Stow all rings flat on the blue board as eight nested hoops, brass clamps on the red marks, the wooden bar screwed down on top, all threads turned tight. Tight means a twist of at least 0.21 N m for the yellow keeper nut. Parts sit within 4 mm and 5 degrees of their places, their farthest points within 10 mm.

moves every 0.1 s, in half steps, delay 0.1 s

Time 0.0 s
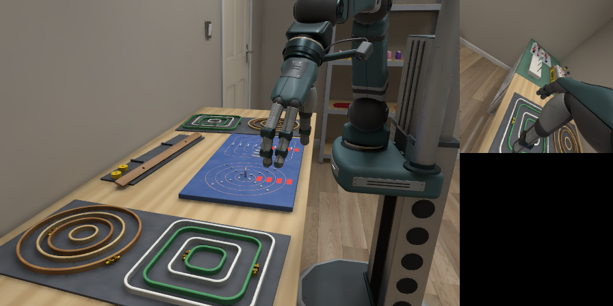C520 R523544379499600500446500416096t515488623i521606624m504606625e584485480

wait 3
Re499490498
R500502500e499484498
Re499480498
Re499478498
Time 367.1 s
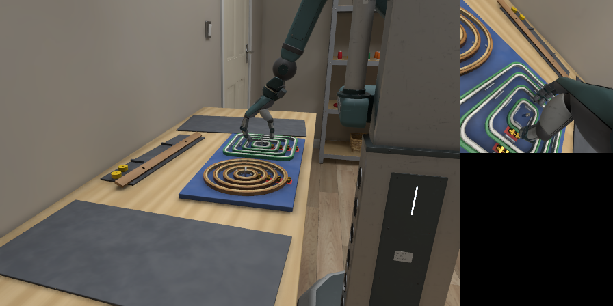C520 R524586532519598496405520524062t515508624i521585625m504586625e581450520

R502512499
R504508499
R506504498
R506502498
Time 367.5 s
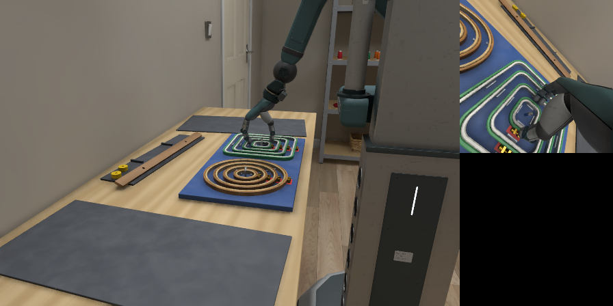C520 R525588532519598496405520524062t515508624i521585625m504586625e580452520

R506500498
R506500498
hold
hold
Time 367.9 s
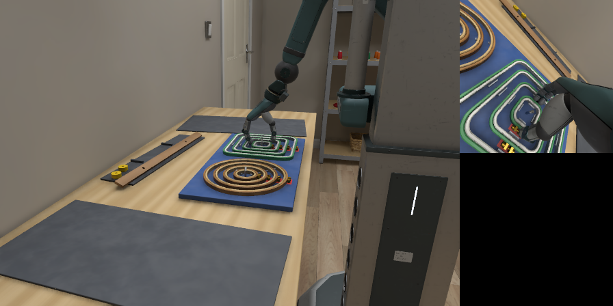C520 R526588532519598496405519524063t515508624i521586625m504586625e580451520

Rm500499500
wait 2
R498496501
R494488502i500499500
R494472502
R498460501
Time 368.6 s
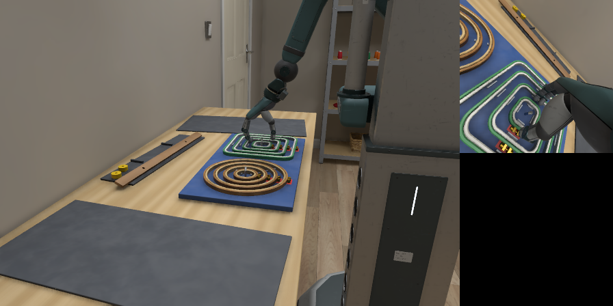C520 R525587532519598496405520524062t515508624i521585625m504585625e581451520

R498454501
R493456503t500507500i500494500m500494500
R476470511501502502500t500502500i500499500m500499500
R458486518501502504500t500507500i500496500m500498500
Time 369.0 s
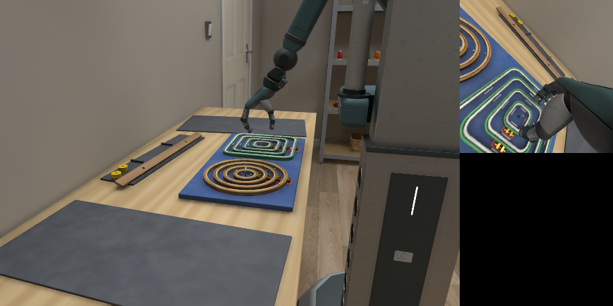C520 R524577533519598496405519525056t515511624i521582625m504582626e587446518

R435494527502502506500i500495500m500495500
R419496536502504506500i500495500m500495500
R411496541501504508500t500504500i500495500m500495500
R410496544503504507500t500504500i500495500m500495500
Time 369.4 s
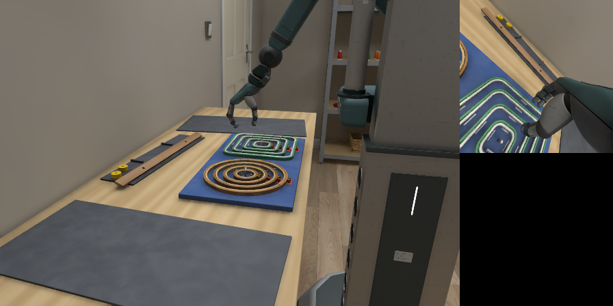C520 R509576539515599497405516527047t516516624i521578625m504578626e583449520

R410494545503504507500
R413496547504504509500t500503500
R414496548504504509500t500509499i500494499m500497499
R412496549502504510500t500502500i500498500m500498500
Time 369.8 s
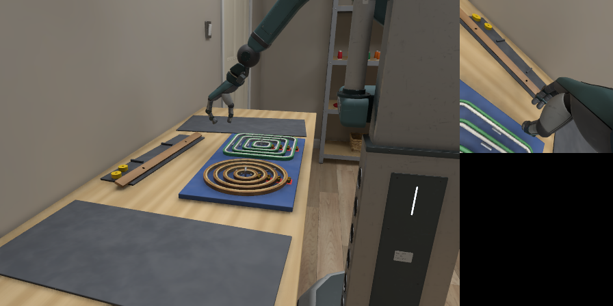C520 R489575549510600498405510530038t516520624i521573625m504574626e574458524

R412496549502504510500t499499500i500501500m499500500
R414496550504504509500m500501500
R421496550503504507500
R429496545503504507500t500499500
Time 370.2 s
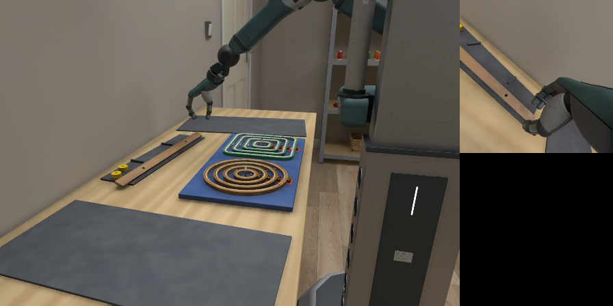C520 R470574559504600499405504532037t515521624i521573625m504573625e566469529

R448496533
R469498520502502506500
R485498510
hold
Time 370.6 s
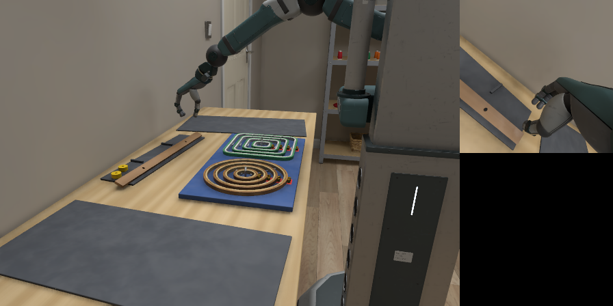C520 R460574565501600500406501534037t515521624i521573625m504573625e561479532

hold
hold
hold
B497500500
B487500500
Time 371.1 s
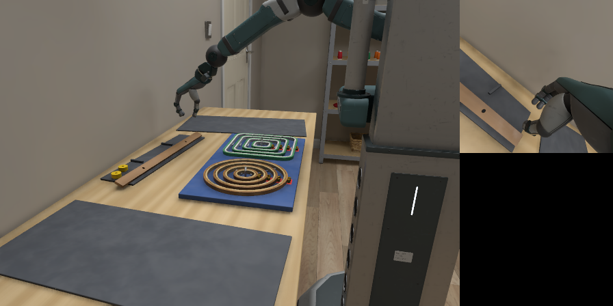C520 R460574565500600500406500534037t515521624i521573625m504573625e561479532

B473500499
B460500498
B449500498
B442500497
